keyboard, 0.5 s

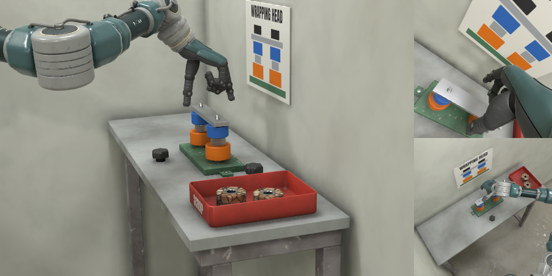R -4 313 1476, 2 100 1, 96 -2 29, 62, tips 15 -4 125, 18 99 126, 5 47 95, -10 40 66, -22 39 59. Base. Camera 455, -1 26 96, 100 3 0

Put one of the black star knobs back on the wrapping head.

> z9 thumb 0 1 0 index -1 -2 0 middle 0 0 -7
